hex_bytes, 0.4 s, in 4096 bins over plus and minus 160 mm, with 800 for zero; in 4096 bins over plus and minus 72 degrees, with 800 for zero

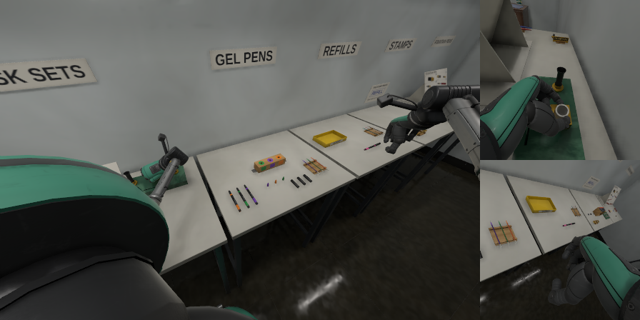R 486 314 446, 0 100 -1, 50 0 87, 26, tips 16 19 107, 16 76 108, 6 43 75, -10 40 66, -22 39 60. L -425 510 555, -44 71 56, 78 -1 62, 13, tips 16 -26 124, 15 -64 125, 6 -45 64, -10 -41 58, -22 -42 52. Base. Head 35 38. Camera 581, -1 63 78, 100 2 0

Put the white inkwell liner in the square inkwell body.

800800800800800800B8A8008008008008008008008008008008008008008008007DA7FD827800800800FFF800800800800800800800800800800800800800800800800800800800800
